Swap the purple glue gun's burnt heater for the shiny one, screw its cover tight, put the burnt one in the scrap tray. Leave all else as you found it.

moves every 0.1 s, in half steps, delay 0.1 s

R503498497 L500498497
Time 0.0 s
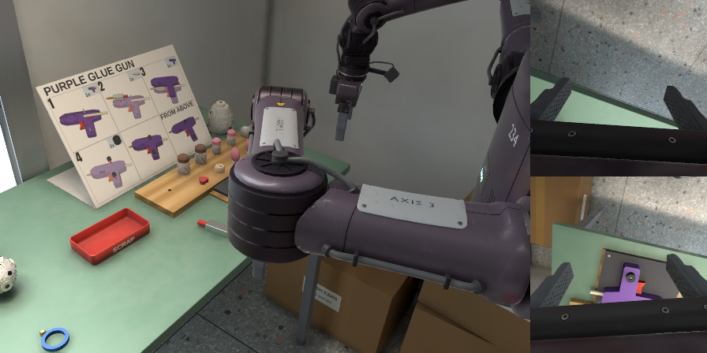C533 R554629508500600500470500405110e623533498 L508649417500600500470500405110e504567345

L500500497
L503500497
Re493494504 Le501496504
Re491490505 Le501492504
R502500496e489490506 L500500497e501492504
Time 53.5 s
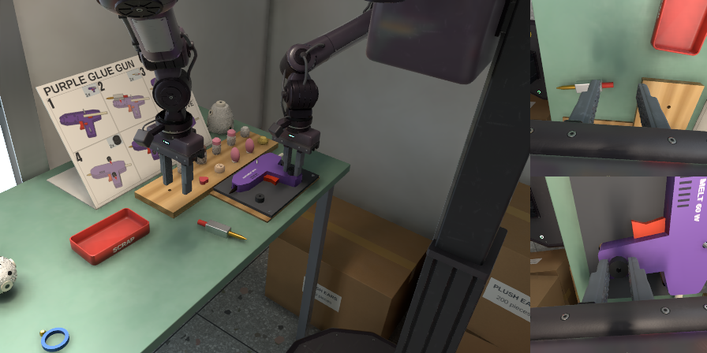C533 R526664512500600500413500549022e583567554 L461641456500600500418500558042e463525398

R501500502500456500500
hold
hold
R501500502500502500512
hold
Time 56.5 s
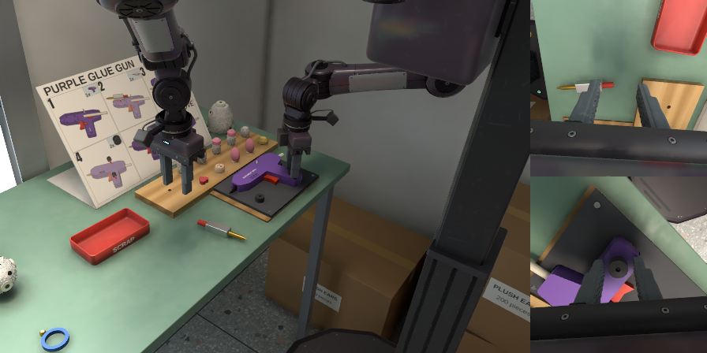C533 R526664512500600500508500400034e608592513 L461641456500600500418500558042e463525398

R502498499500614500500
R503498500501616502500
R503500500501616502500
R500498500501616502500
R500498500500616500500
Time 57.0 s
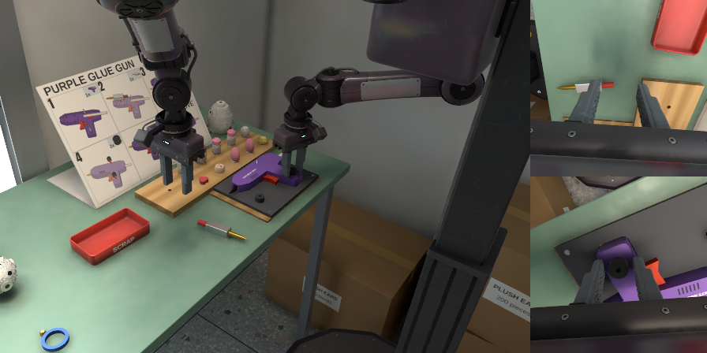C533 R526664512500600500414500449034e614592503 L461641456500600500418500558042e463525398

R503500500500616500500
R503500500503616500500
R503498500503616500500
R503498500500616500500
R503500500500616500500
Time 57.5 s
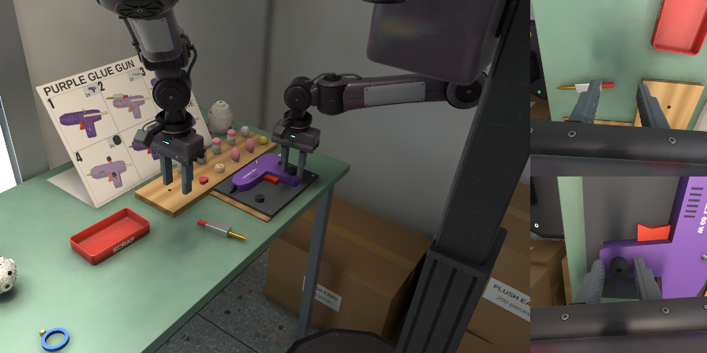C533 R526664512500600500411500546034e614592498 L461641456500600500418500558042e463525398

R503500500503616500500
R501498502503616500500e483500488
R501498502500616500500
R501500502500616500500
R502500499500616500500
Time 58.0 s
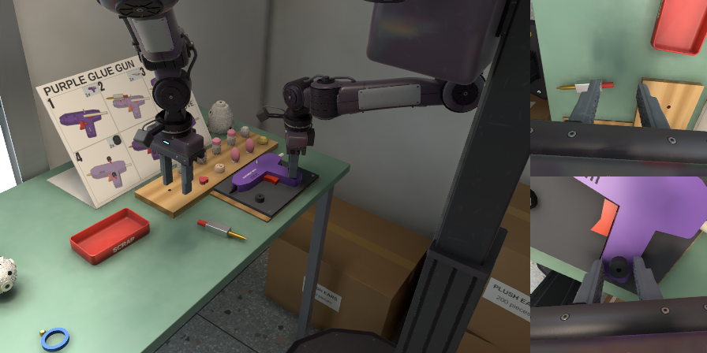C533 R526664512500600499514501599034e610592492 L461641457500600500418500558042e463525398

R503500500502606499500
R503498500502566499500
hold
hold
R504500502
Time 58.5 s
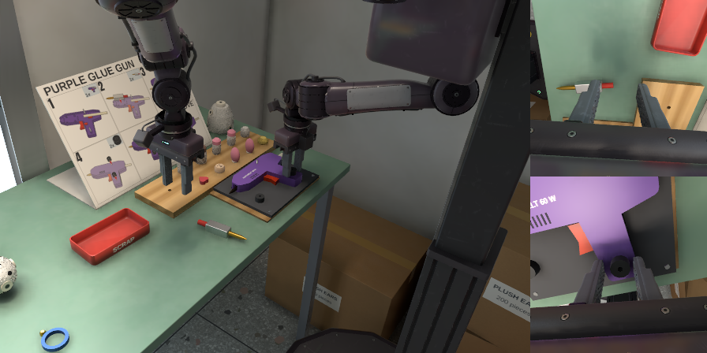C533 R526664512500600500570500571034e603591484 L461641456500600500418500558042e463525399

hold
R503500500500500500500
R502500499500500500478
hold
R503498500
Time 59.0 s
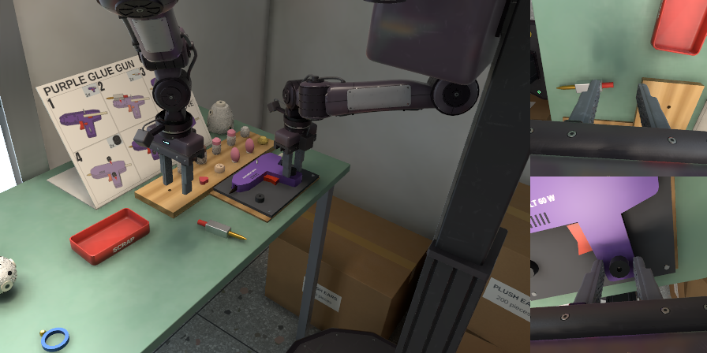C533 R526664512500600500570500572034e603591485 L461641456500600500418500558042e463525399

hold
hold
hold
hold
hold
hold
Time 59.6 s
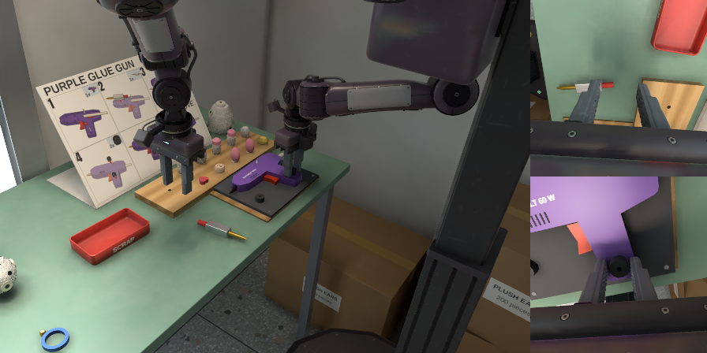C533 R526664512500600500570500572022e603591485 L461641456500600500418500558042e463525399

hold
R501500502500474500500
R501500502500426500500
R501498502500392500500e533506537
R501500502498382501500
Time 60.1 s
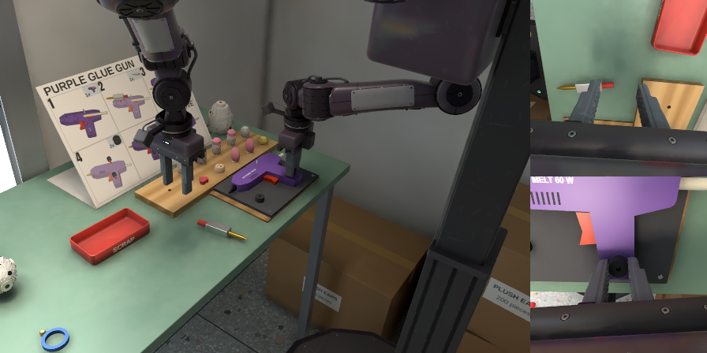C533 R526664512500600500539500592021e605591487 L461641456500600500418500558042e463525399

R501500502498382501500
R501500502498382501500
R502500499498384501500
R502500499498384501500
R502500499498382501500
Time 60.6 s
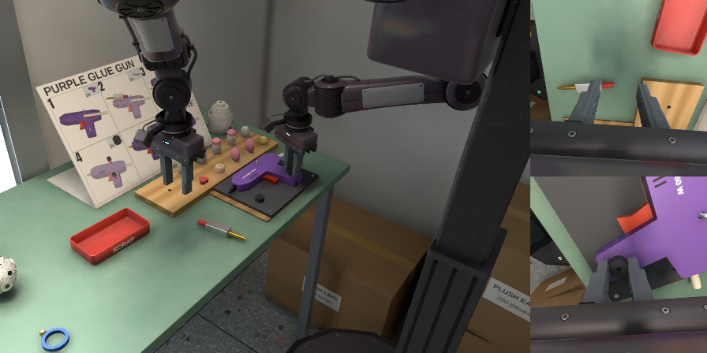C533 R526664512500600500434500575021e612592495 L461641456500600500418500558042e463525399

R502500499498382501500
R503500500500384500500
R503500500500384500500
R503500500500384500500
R503500500500384500500e488502526
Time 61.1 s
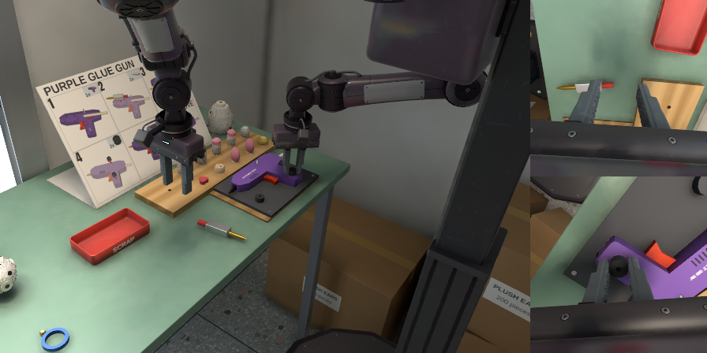C533 R526664512500600500404500472021e615592500 L461641456500600500418500558042e463525399

R503500500500384500500
R503498500500384500500
R503498500500384500500
R501500502500384500500
R501500502500384500500
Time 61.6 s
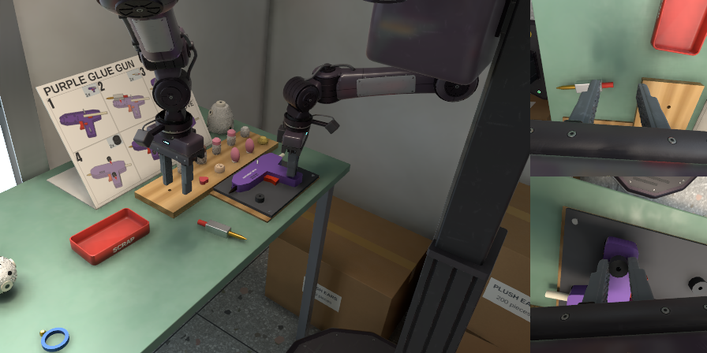C533 R526664512500600500483500401021e612592507 L461641457500600500418500558042e463525398

R503498500500384500500e468496549
R503498500500384500500
R501498502500384500500
R501498502500384500500
R503498500500384500500
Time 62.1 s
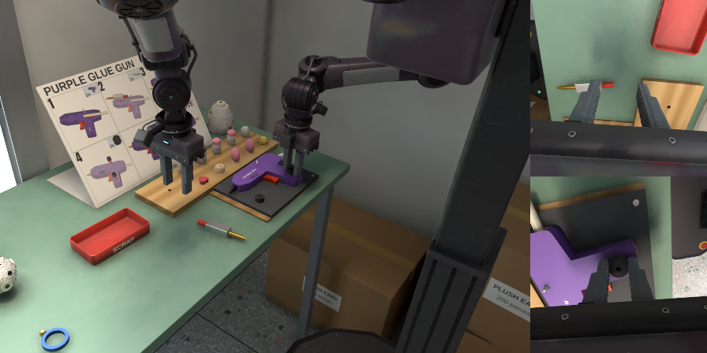C533 R526664512500600500582500442021e605590522 L461641457500600500418500558042e463525398

R503500500500384500500
R501500502500384500500
R501498502500384500500
R501498502500384500500
R500500500501384502500
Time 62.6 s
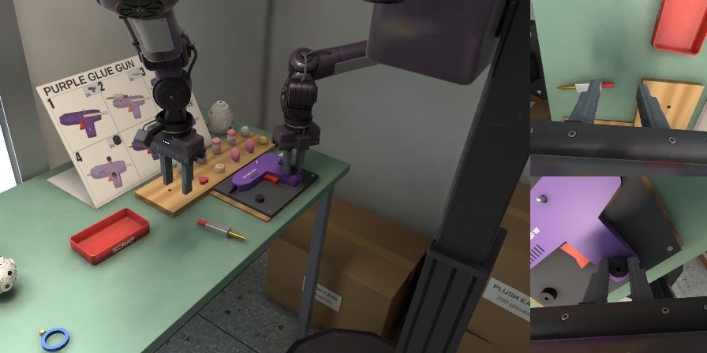C533 R526664512500600499588500548021e597583538 L461641456500600500418500558042e463525398

R500500500501382502500e474474532
R500498500500382500500
R500498500500384500500
R500498500500384500500
R500498500500384500500
